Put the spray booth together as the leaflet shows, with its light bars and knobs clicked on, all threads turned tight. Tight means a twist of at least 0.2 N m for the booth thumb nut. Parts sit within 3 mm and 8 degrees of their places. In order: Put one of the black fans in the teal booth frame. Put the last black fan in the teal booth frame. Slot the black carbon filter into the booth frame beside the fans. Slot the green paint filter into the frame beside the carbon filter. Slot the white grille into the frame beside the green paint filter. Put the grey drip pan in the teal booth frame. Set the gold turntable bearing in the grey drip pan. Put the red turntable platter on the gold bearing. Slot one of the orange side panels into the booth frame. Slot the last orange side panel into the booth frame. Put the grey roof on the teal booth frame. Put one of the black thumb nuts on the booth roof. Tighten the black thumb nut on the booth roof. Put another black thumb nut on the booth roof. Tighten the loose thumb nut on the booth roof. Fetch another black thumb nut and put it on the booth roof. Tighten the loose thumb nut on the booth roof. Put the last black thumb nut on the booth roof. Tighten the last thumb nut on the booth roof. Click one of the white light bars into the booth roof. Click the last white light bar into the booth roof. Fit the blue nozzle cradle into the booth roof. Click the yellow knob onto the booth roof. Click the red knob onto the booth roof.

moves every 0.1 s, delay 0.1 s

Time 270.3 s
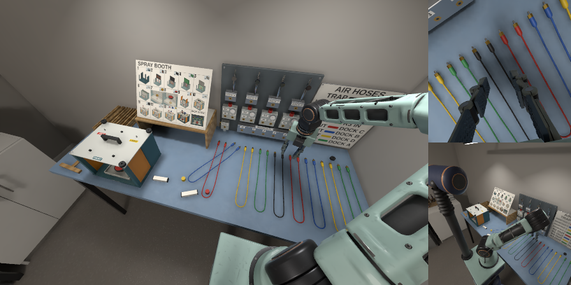C548 R594648367508599515586500449041e601531283 E515549

R554511508502500498500e519520495
R554511509e518522496
R554511508502500499500e517523497
R554511508502500499500e516525498
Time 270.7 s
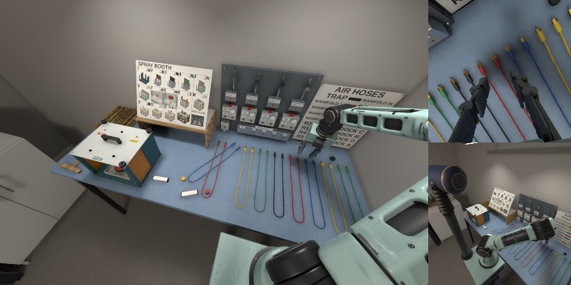C548 R618653370509598516586500450041e609541282 E515549

R554511508502500498500e514526500
R554511509e513528503
R553511509502501498500e512529505
R552511509
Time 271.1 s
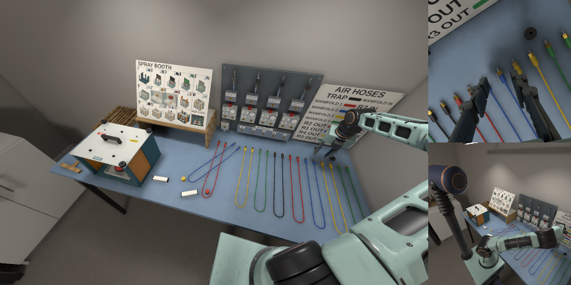C548 R642658374510598518586500450041e616553282 E515549

R550510509502500499500
R545509508
R538507507502500498500
R522504505
